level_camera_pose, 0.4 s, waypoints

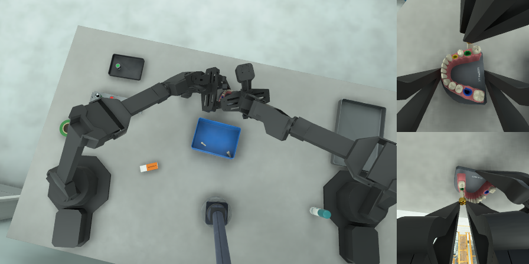R 136 838 283, -12 86 50, -98 -2 -21, 9. L 106 892 289, 65 76 -6, -10 2 -99, 59. Camera 904, 0 98 18, 100 0 0
R534710321488586550402498479009 L526723322565576494490502401059

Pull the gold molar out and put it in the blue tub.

R532701314485586549404500471004 L526723322565576494490502401055
